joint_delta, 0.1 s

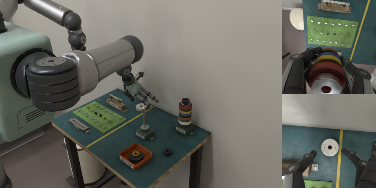R joints 86 -11 -119 54 -57 -8 -118, 659 78 803, 37 0 -93, 12 -99 5, 64, tips 0 -42 145, 23 102 129, 0 40 147, -23 102 129. L joints 119 41 -126 125 -65 9 -101, 435 208 938, -1 0 -100, 0 -100 0, 51, tips 0 33 145, 23 -26 146, 0 -36 147, -23 -27 146. Torso joints 731. Base. Camera -189 -775 1530, 62 61 -50, 68 -73 -5

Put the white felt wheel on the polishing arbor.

R498502504502499495499499t500500500i500500501m500500500r500500500 L500500500500500501500485t500470489i500513496m500521496r500515496 B500500500
